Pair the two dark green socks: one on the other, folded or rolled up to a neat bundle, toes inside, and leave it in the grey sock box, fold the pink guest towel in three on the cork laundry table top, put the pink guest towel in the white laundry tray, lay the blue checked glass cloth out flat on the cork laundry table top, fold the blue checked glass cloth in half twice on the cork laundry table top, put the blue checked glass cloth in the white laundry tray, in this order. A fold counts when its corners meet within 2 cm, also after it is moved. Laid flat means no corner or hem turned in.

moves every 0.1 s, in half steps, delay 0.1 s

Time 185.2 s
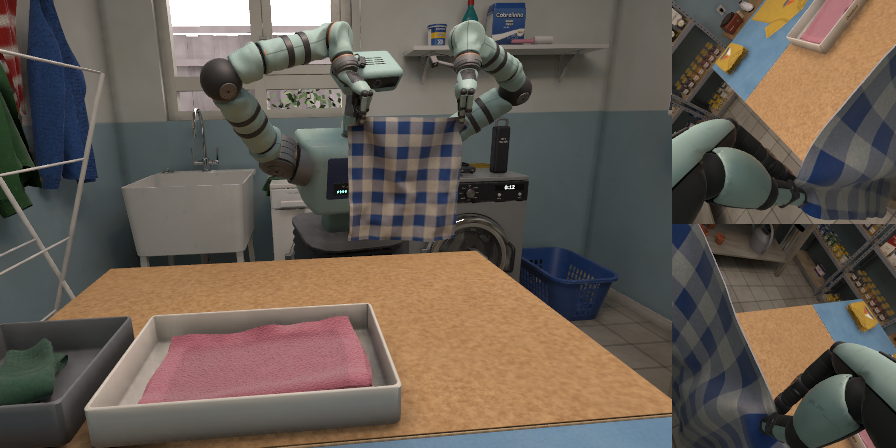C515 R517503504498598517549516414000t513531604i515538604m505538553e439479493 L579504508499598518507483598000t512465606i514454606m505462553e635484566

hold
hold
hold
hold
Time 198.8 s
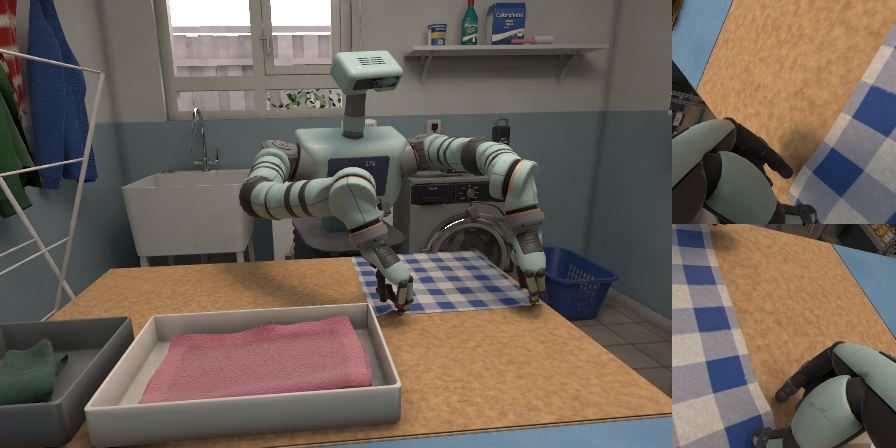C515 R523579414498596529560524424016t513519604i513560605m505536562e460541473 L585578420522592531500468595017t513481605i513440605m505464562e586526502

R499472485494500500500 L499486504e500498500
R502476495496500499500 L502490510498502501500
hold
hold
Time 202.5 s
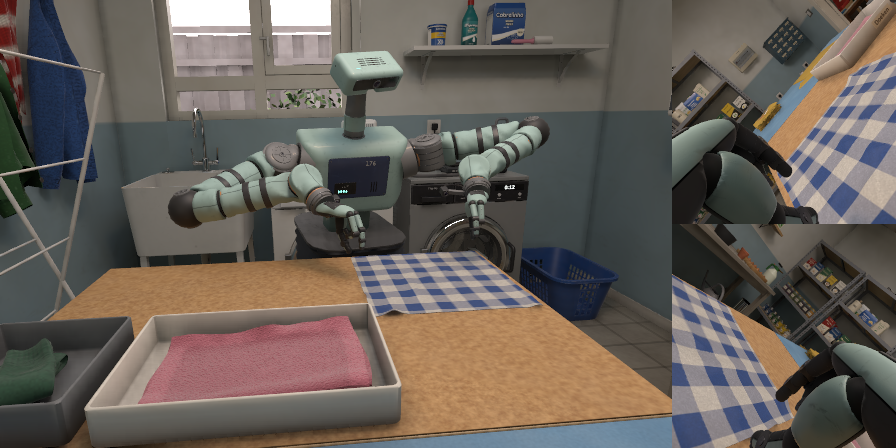C515 R510568461526591467556458428019t513517604i513561605m505537562e413551497 L580567478491591459519542589019t513483605i513438605m505464562e647515559

B464541467
B464541465
B466539467
B471533472
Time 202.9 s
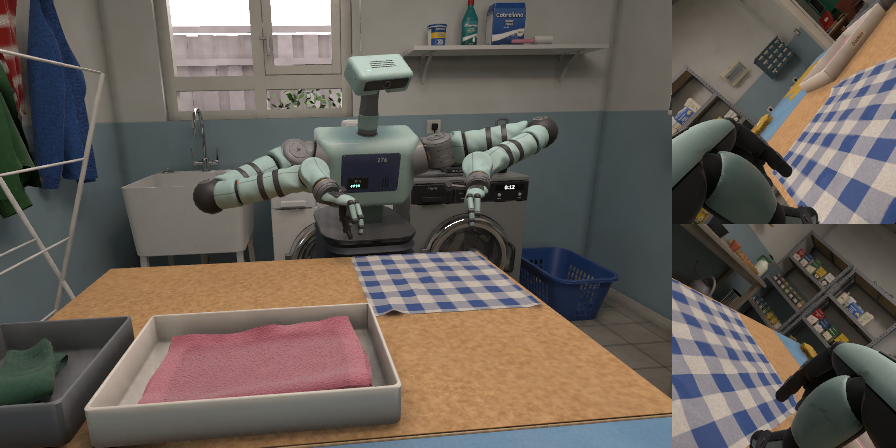C515 R511566483522591464548458423019t513517604i513561605m505537562e417551525 L583566492487590459528543586019t513483605i513438605m505464562e656515564

B479523480
B489512490
hold
hold
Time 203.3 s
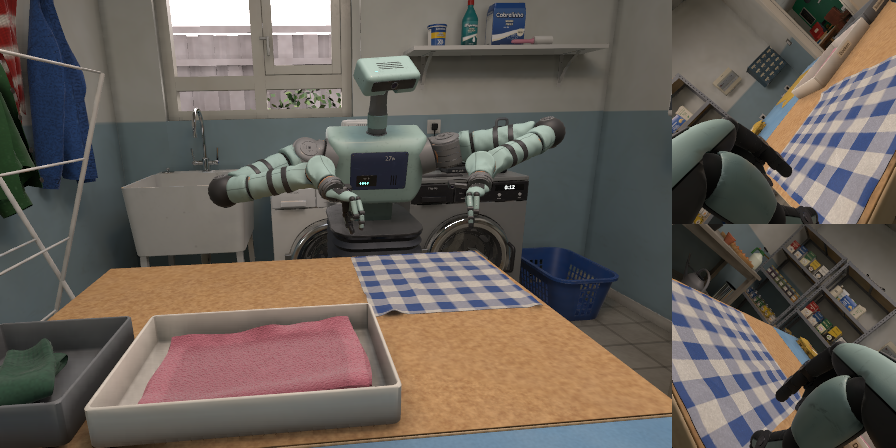C515 R513566492520591463544458421019t513517604i513561605m505537562e421551543 L585567498484590460532543584019t513483605i513438605m505464562e662516566

hold
hold
hold
hold
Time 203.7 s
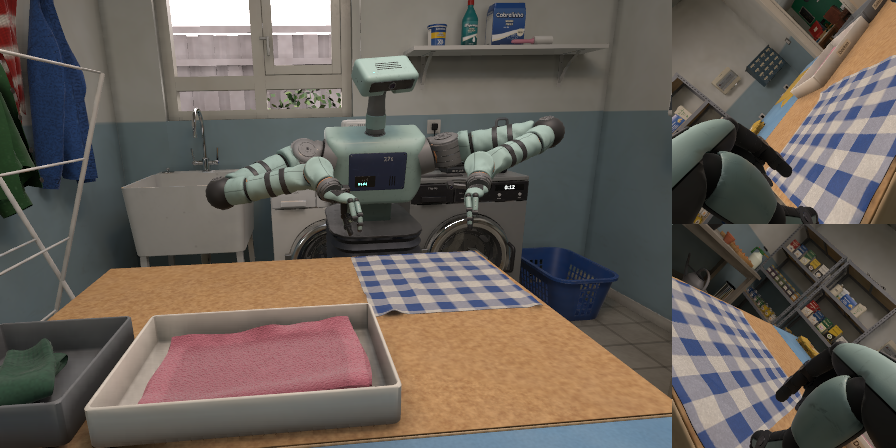C515 R512567491521591463544458421019t513517604i513561605m505537562e421551543 L584567497485591460532542585019t513483605i513438605m505464562e662515566

R501498502
hold
hold
R499500503 L499500503
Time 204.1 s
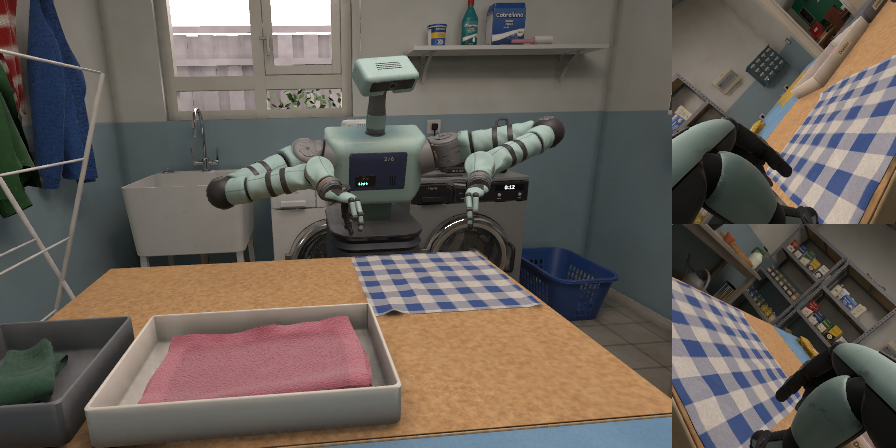C515 R512567491520591463544458421019t513517604i513561605m505537562e421551543 L584567497485591460532542585019t513483605i513438605m505464562e663515567

R501514504 L501514504
R501530504 L501532504
R501546502 L501548502
R500554500 L501556502
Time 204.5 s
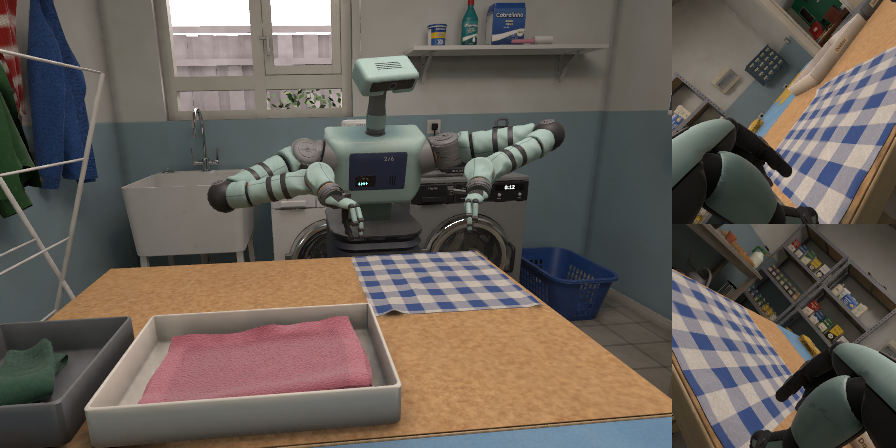C515 R512572492520591463544458421019t513517604i513561605m505537562e421554544 L584572497485591460532542585019t513483605i513438605m505464562e663518566

R501550502 L501550504
R501538504 L499538504
R499526503 L501526502
R499516503 L501516502
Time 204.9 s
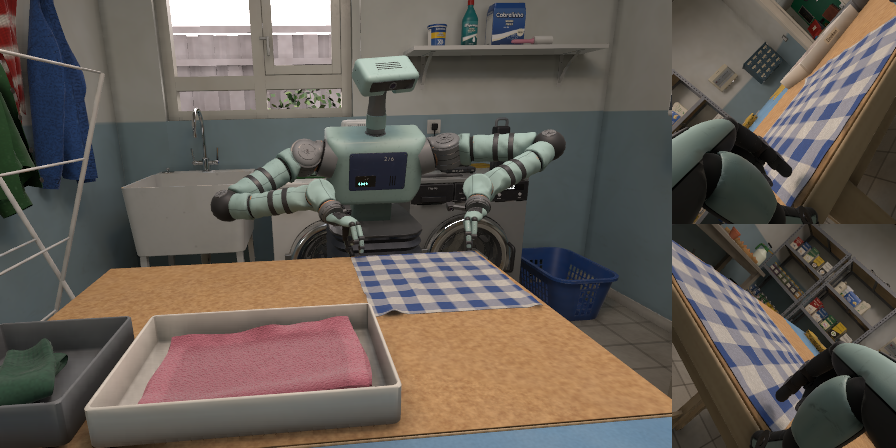C515 R513582492521591463544458421019t513517604i513561605m505537562e422562547 L585583497485591460532542585019t513483605i513438605m505464562e662525563

R501508502 L499506503
R501500502
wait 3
Li500501500
Ri500501500
R498498501
hold
hold
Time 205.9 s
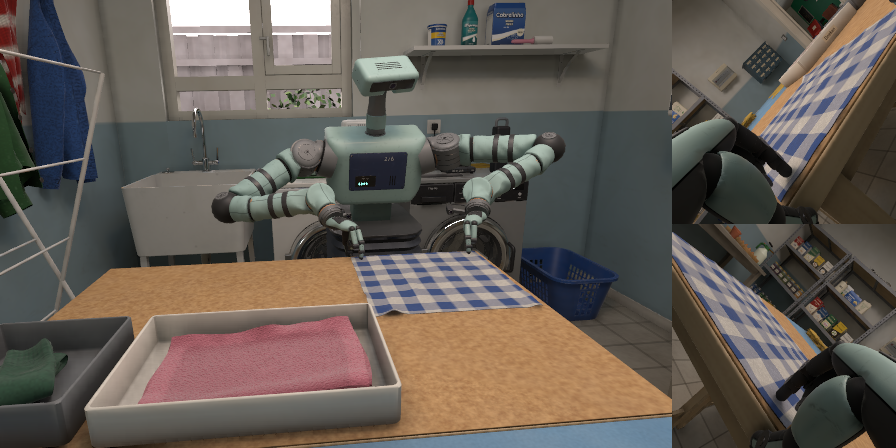C515 R512585492521591463544458421019t513517604i513562605m505537562e422563548 L585585497485591460532542585019t513483605i513438605m505464562e662527563

hold
Ri500499500 L499498503
R499498504 L499498504
R500498511 L499498509
R499498515 L498498513
R498498518 L499498515
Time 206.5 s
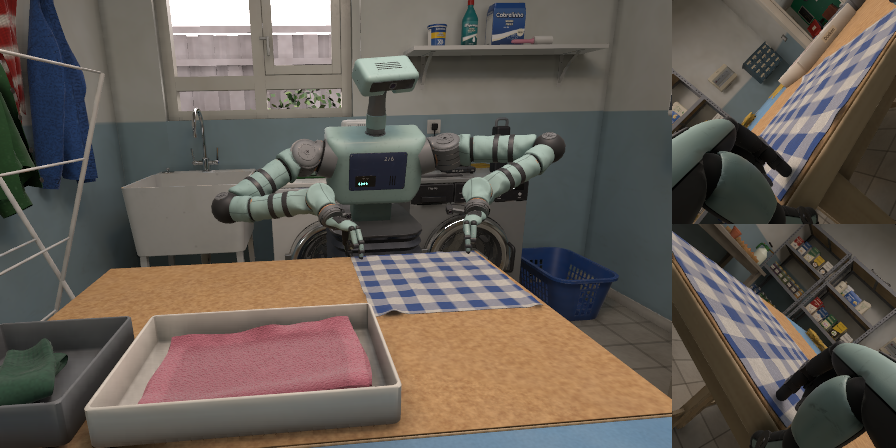C515 R512585493520591463544458421019t513517604i513562605m505537562e422563549 L584585499485591460532543585020t513483605i513438605m505464562e662527563

R498498518 L499498515i500502500
R499498515 L499498515
R499498515 L499498515
R499498515i500498500 L498498513i500503500e499494498
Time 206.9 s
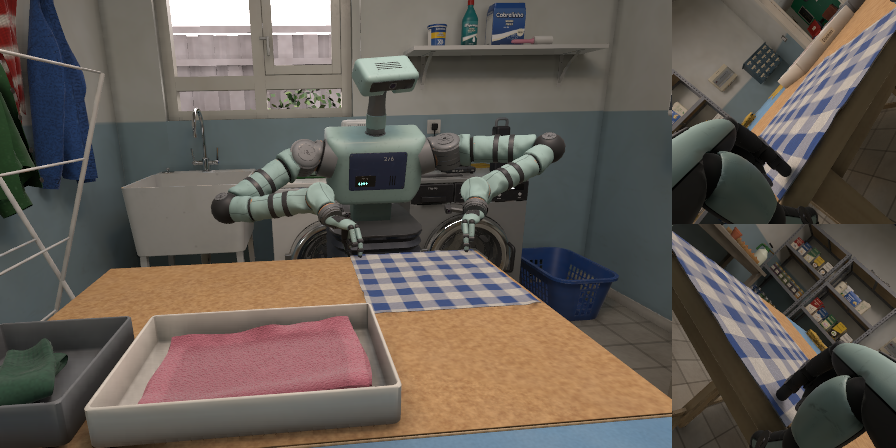C515 R512585496520591463544458421020t513517604i513563605m505537562e421564550 L584585502485590460532543585020t513483605i512437606m505464562e663527564

R498498511 L498498511
R498498507i500497500
Li501504499
Ri500496499
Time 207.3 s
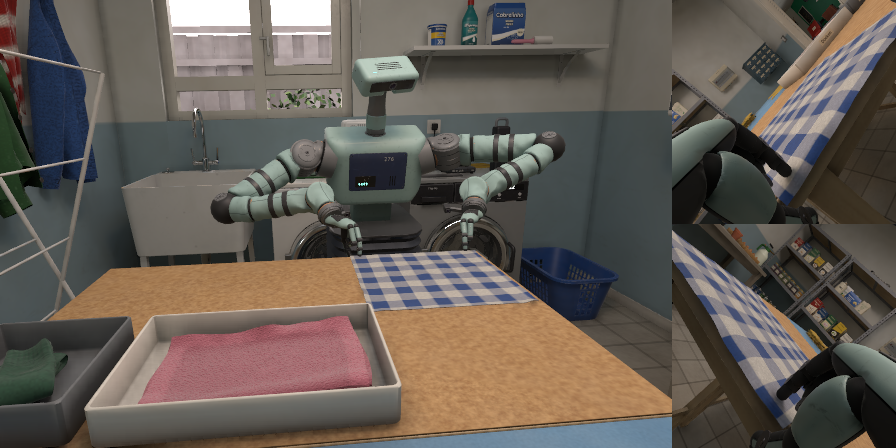C515 R512585498520591463544458421020t513517604i512563605m505537562e421564551 L584585503485590460532543585019t513483605i513438605m505464562e663526565

hold
Ri500496499
Ri500496500
hold
R501494502 L501494502
R500492500 L501492502
R499494496 L501494496496500501500i500502500
R500494494i500501500 L500496489494500502500i500499500
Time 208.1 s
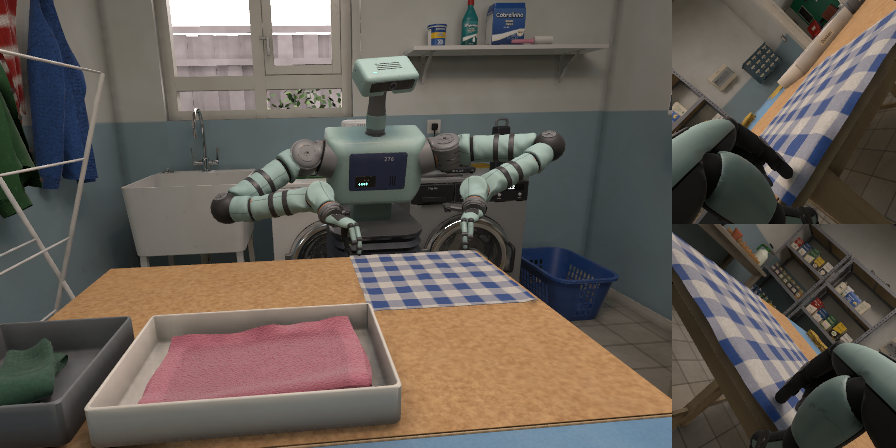C515 R512584498520591463544458421018t513517604i512559605m505537562e421564551 L584584503485590460532543584018t513483605i513441605m505464562e663526565

R500496494i500502500 L500498489494500502500i500498501
R501498496 L499500492494500502500
R501500497e501498497 L499502496
R500502500i500501500e502498499 L500502500
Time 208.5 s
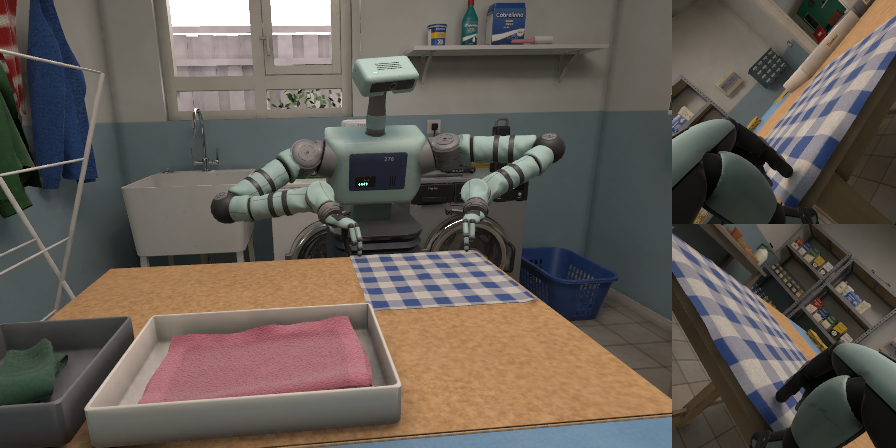C515 R512584496520591463544458421019t513517604i513561605m505537562e421564550 L584585500483588457532547583019t513483605i513439606m505464562e663528564

R499502503
L501500502i499499499
Li499500499
hold
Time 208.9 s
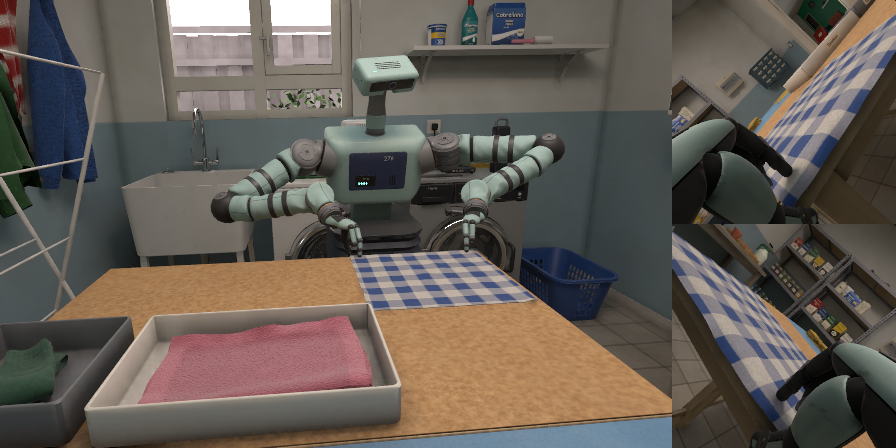C515 R512585496521591463544458421019t513517604i512562605m505537562e421564550 L584585500483588456532547583020t513483605i513438605m505464562e663528564

hold
R502498499t500503500i500497500 L497498499t500497500i500502500
R501498497t500505500i500495500 L497496497t500495500i500507500
R501496496i500495500 L497494497t500495500i500504501
R502496495t500504500i500495500 L497494497503500497500t500495500i500504500
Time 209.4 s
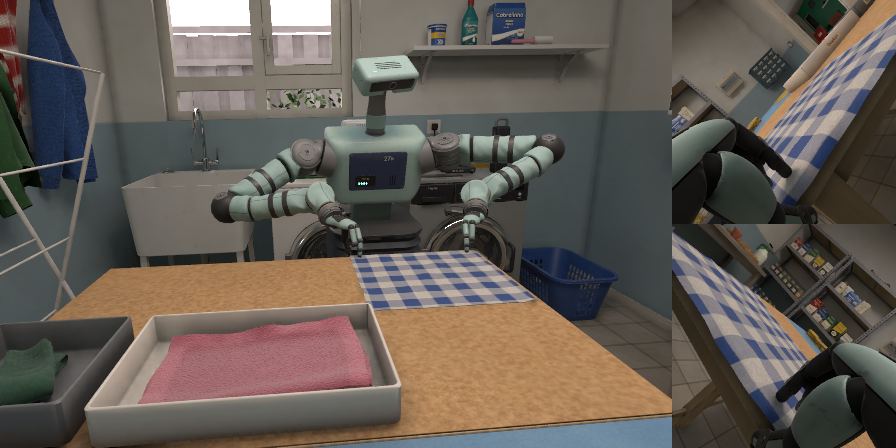C515 R512584496521591463544458421016t513519604i512560605m505537562e421564550 L584585500483588456531547583016t513481605i512440605m505464562e663528564

R502496495505500502500t500504500i500495500 L498494494512500493500t500496500i501505500
R502494495510500505500i501495500 L497492492521500492500t500492498i501509498
R502494495518500508500t500503500 L498492494526500490500t501484495i502517495m500500498
R502492495522500513500t500507498i501491498m500500499 L497492497526500490500t502477491i504523491m500500497
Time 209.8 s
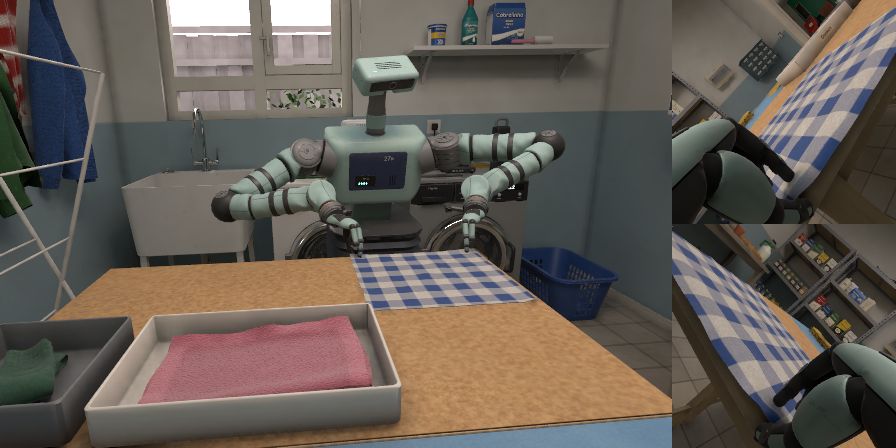C515 R513584494519592466545461419009t513524604i513555605m505537562e422562547 L584584499487592464533538586008t513475604i513445605m505464562e661525562

R503492497522500513500t501517495i502483494m500500497 L497494499523500492500
R502494499519500512500t502522491i504476490 L500496500517500494500t501488495i502515494m500500497
R501496502511500507500t502517493i504482492m500500497 L499496503509500497500t500491496i500512495
Rt501511495i502487494m500500497 L499498503t500493497i500510496m500500497
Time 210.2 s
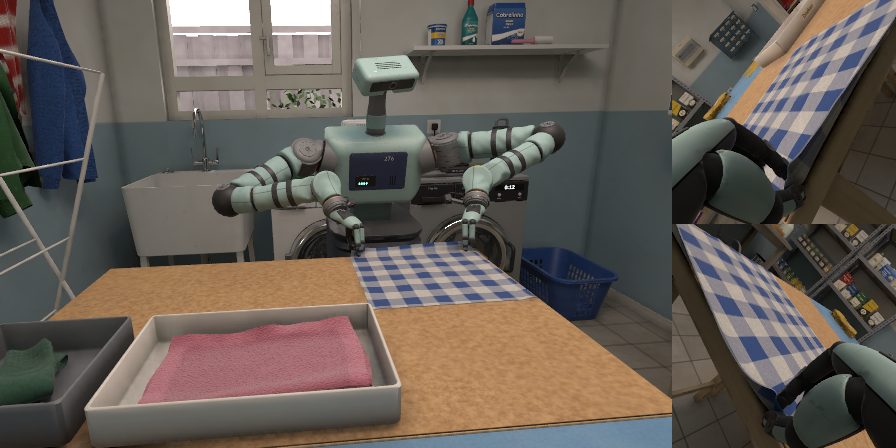C515 R513583494510598481548479415000t514534602i514546603m505537560e426556540 L584583498492598480535521591000t514465601i515453603m505464559e659519558

Rt501508497i502490496 L501498502502500499500t500497499i501506498
Rt500505499i501493498m500500497 Lt500500501i501503500m500500497
Rt500502500i501496499 Lt500502501i500501500
Rt500500501i500497500m500500497 Lt500502501m500499498
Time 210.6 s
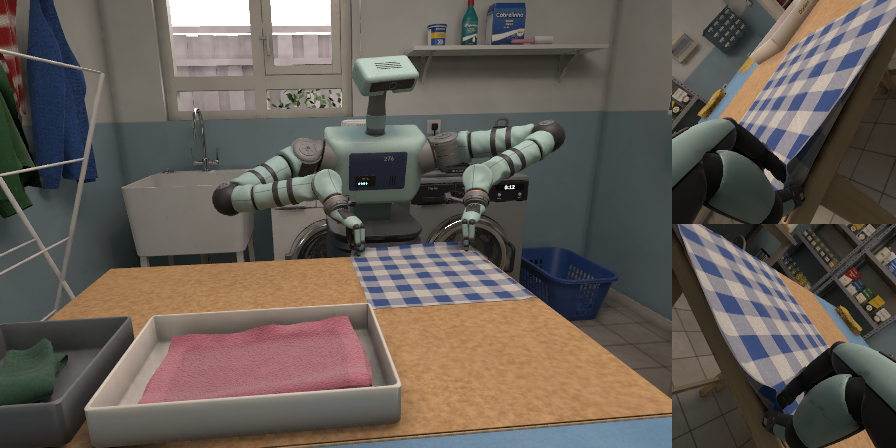C515 R513583494510598483548480414000t513534602i514546604m505537556e426555540 L584583498493598482535519592000t514466602i514453604m505464555e658518558

Rt500499501i500498500 Li499500500m500499500
Rt500499500i500499500m500500499 Lt499502501i499499501m500500502
Rt500499500m500500502 Li500498501m500500503
Ri500500501m500500503 Lt500502501m500500503
Rt500499501i500501501m500500503 Lm500500503
Rm500500503
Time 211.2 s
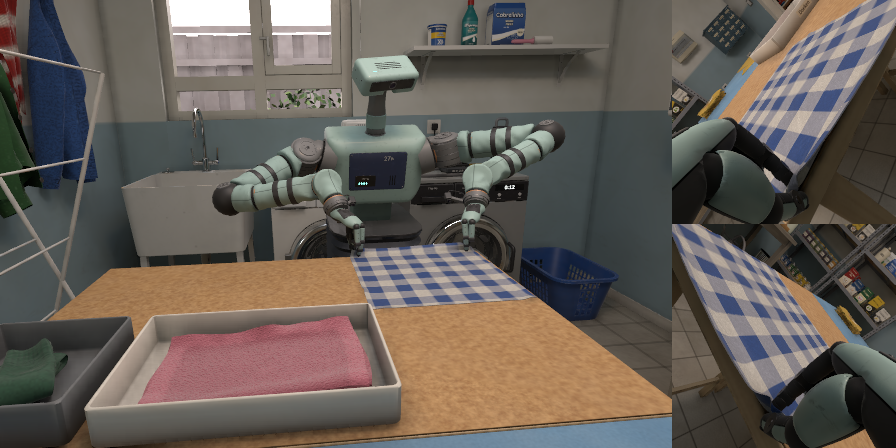C515 R513582494510598483548480415000t513532603i514546605m506537557e426555540 L584583499493598482535519592000t513470604i514453604m505463557e658518558

Li499498501m500500502
Rm500500502
R500500500t500501500i500499500m500500502 Lt500499500m500500502
Rt500508497i501493497m500500501 Lt500492498i501505498m500500501
Rt501516494i502485494m500500498 L500500500t501484494i502513494m500500498
Rt502522490i504479489 Lt502478490i504520490
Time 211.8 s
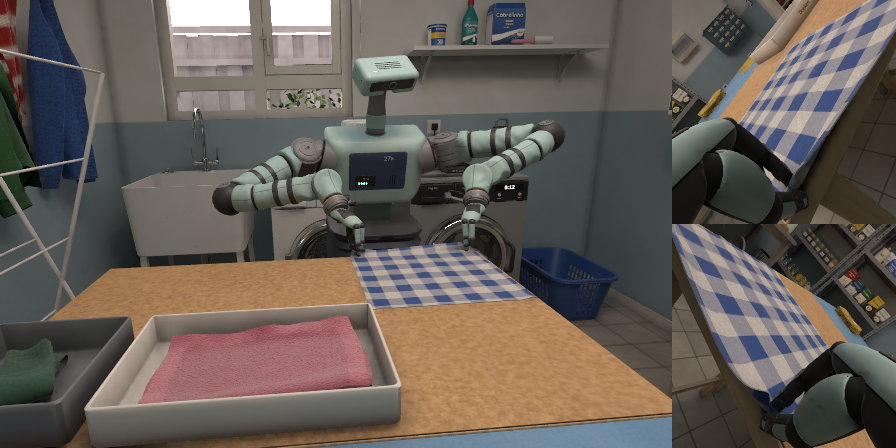C515 R513582494510598483548480415000t513533604i514545605m506537560e426555540 L584583498493598482535519592000t513467604i514454604m505463560e658518558

Rm500500497
Rm500500497 Lm500500497
Ri504479489
R500492500501502504500m500500498 L500494500501500496500
R501484496503502508500m500500498 L501486496502498493500m500500498
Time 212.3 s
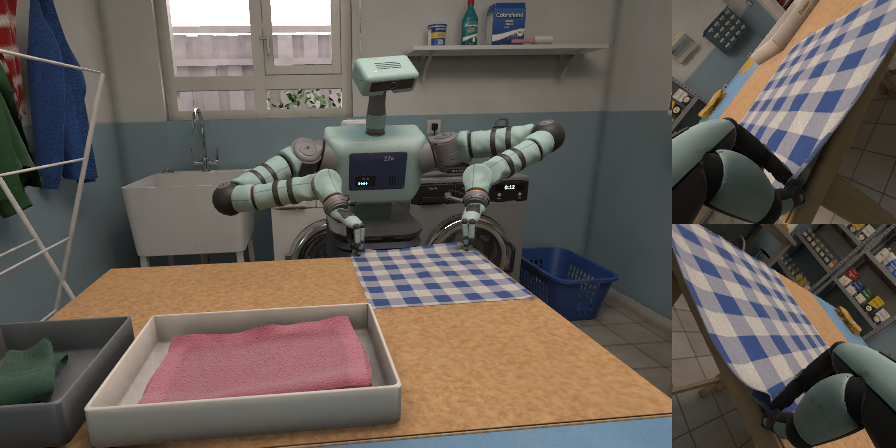C515 R513582494510598483548480415000t513534603i514545605m506537556e426555540 L584583498493598482535520592000t512465603i514455603m506463556e658518558

R502472489503502509500m500500498 L498474490503498490500m500500498
R504462482502502512500 L498462484505498490500m500500498
R504454471503504508500m500501498 L500456470504496492500m500499498
R505450460503506503500 L500452460501494497500e481470483
